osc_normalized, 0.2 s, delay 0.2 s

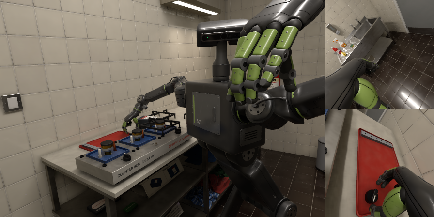R 167 -710 906, 0 0 -100, 100 -10 0, 48, tips 15 15 124, 24 78 125, 7 78 125, -10 40 66, -21 39 60. L 324 427 1302, 0 0 -100, -100 0 0, 96, tips 15 12 123, 21 -106 124, 4 -106 125, -13 -107 122, -28 -104 102. Base. Camera 598 635 1350, -44 -87 -21, -88 46 -6

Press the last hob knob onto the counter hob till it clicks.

[-0.003, 0.003, -0.049, 0.000, 0.000, 0.000, -0.01, 0.000, 0.000, 0.000, 0.000, 0.000, 0.000, 0.000, 0.000, 0.000, 0.000, 0.000, 0.000, 0.000, 0.000, 0.000, 0.000, 0.000, 0.000, 0.000, 0.000, 0.000, -1.00, 0.000, 0.000, 0.000, 0.000, 0.000, 0.000, 0.000, 0.000, 0.000, 0.000, 0.000, 0.000, 0.000, 0.000, 0.000, 0.000, 0.000, 0.000]
